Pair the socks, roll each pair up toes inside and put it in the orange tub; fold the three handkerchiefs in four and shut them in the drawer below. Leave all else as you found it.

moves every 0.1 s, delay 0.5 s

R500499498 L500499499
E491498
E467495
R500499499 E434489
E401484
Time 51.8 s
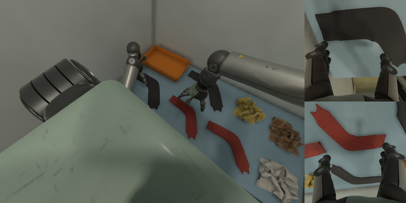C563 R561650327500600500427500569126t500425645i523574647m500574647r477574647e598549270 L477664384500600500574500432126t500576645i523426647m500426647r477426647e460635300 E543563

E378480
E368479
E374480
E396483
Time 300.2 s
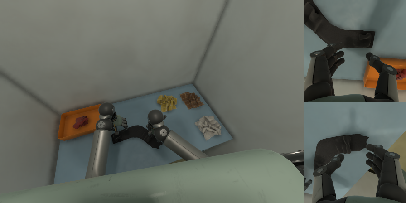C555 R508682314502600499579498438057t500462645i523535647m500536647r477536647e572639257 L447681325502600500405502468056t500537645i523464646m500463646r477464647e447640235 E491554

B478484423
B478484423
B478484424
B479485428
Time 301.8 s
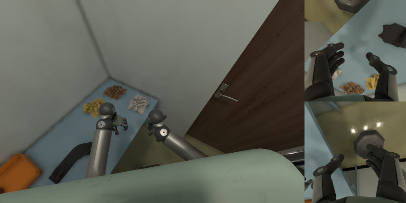C555 R507682315501600499579499438057t500462645i523536647m500536647r477536647e570639257 L446681326501600500405501468056t500537645i523464646m500463646r477464647e445640237 E491554

hold
hold
hold
hold
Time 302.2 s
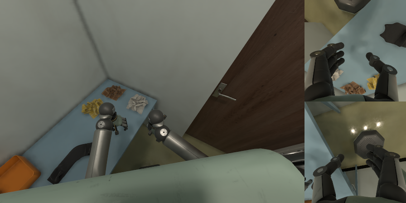C555 R507682314501600499579499438057t500462645i523536647m500536647r477536647e571639257 L446681326501600500405501468056t500537645i523464646m500463646r477464647e446640236 E491554

L493502494500501500500t500497500i500503500m500503500r500504500
L485504488500502500500t500495500i500505500m500505500r500505500
L476507482500503500500r500505500
L470510479500503501500t500499500i500500501m500501500r500501500
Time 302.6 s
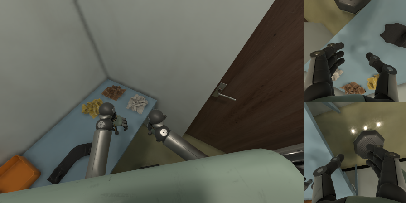C555 R507682315501600499579499438057t500462645i523536647m500536647r477536647e571639257 L446681326501600500405501468056t500537645i523464646m500463646r477464647e446640236 E491554

L466513477500504501500t500496500i500502500m500502500r500502500
L463514477500504501500t500499500
L462515476500504501500t500498500i500502500m500501500
L463515477500505501500t500494499i500504500m500503500r500504500
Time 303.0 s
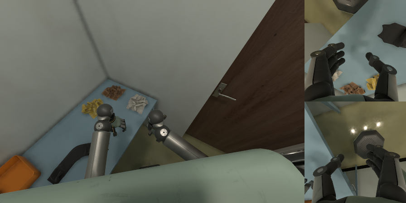C555 R507682314501600499579499438057t500462645i523536647m500536647r477536647e571639257 L443682323501600500405501469053t500536645i523466646m500465646r477466647e446640234 E491554

L462516477500505501500t500497500i500503500r500503500
L463517478500504500500i500501500m500501500r500502500
L467516481500504500500t500494499i500504499m500504499r500504499
L472514485500504501500t500500501i500501500m500502500r500500499
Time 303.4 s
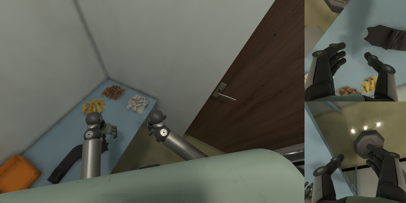C555 R507682315501600499579499438057t500462645i523536647m500536647r477536647e571639257 L429688314501600500403501474047t500533645i523468647m500468647r477469647e447640226 E491554

L479511488500503501500t500501500r500499500
L485507492
L493503496r500499501
hold
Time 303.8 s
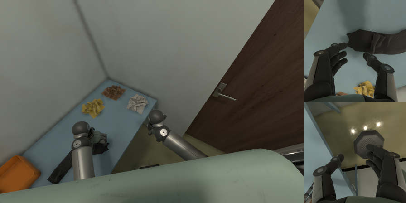C555 R507682315501600499579499438057t500462645i523536647m500536647r477536647e571639257 L414694306500600500402500481042t500529645i523471647m500470647r477472647e450640223 E491554

hold
L499503499500501500500t500498500i500502500m500501500r500502500
L496508499t500495500i500505500m500505500r500505500
L496510500r500506500
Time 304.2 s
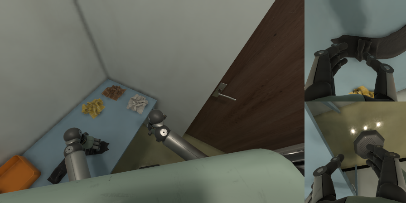C555 R508682315501600499579499438057t500462645i523536647m500536647r477536647e571639257 L403700300500600500401500486039t500529645i523472647m500472646r477473646e450640223 E491554

L497510500t500495500i500505500m500505500r500506500
L499510499500500501500t500499500i500501500m500501500r500501500
L500510499t500495499i500503500m500502500r500503499
L500510499t500498500i500501500m500502500r500501500
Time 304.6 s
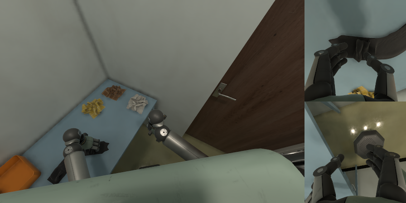C555 R507682315501600499579499438057t500462645i523536647m500536647r477536647e571639257 L401701299500600500401500486040t500530645i523472647m500472646r477472647e450640223 E491554

L500509499t500496499i500502499r500503499
L501506499t500500501i500501500m500501500r500501500
hold
Lr500499500
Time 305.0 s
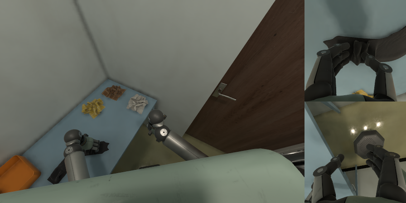C555 R507682315501600499579499438057t500462645i523536647m500536647r477536647e571639257 L400706299500600500401500486030t500525645i523478647m500477646r477478647e448640223 E491554

hold
Lt500498500i500501500m500501500r500501500
L500499499r500501500
L498499499t500496499i500502500
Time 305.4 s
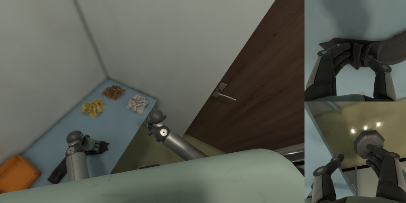C555 R507682315501600499579499438057t500462645i523536647m500536647r477536647e571639257 L399710299499600500401499486025t500522644i523479646m500479646r477480646e446640223 E491554

Lt500498500i500501500
L499500499t500495500i500504500m500504500r500504500
L499500499t500495500i500505500
L499499499t500495500m500504500r500504500
Lt500495500i500505500m500504500r500504500
L500499499t500495500i500505500m500504500r500504500
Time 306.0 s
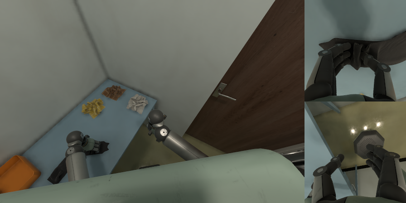C555 R507682315501600499579499438057t500462645i523536647m500536647r477536647e571639257 L399710299499600500401499486024t500521645i523480646m500480646r477480646e446640223 E491554

Lt500495500i500505500m500504500r500504500
Lt500495500i500505500m500504500r500504500
Lt500495500i500505500m500505500r500504500
Lt500495500i500505500r500504500
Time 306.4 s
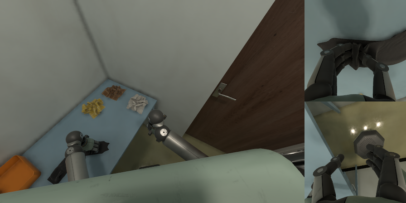C555 R507682315501600499579499438057t500462645i523536647m500536647r477536647e571639257 L398710299499600500401499486017t500517645i523484646m500483646r477483646e446640223 E491554

Lt500494500i500505500m500505500r500505500
Lt500494499i500505500m500505500r500505500
Lt500493499i500506500m500506500r500505500
Lt500498499m500508499r500505500
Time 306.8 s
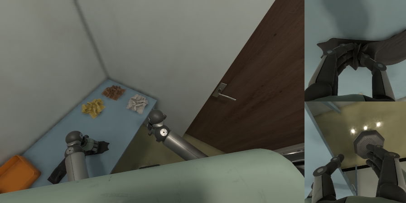C555 R507682315501600499579499438057t500462645i523536647m500536647r477536647e571639257 L398710299499600500401499486007t500512645i523490647m500487646r477488646e446640223 E491554

Lm500503499r500505500
Lt500496498i500502499m500505498r500503500
Lt500491496i500503498m500507497r500502498
Lt500487494i500505497m500509496r500503497
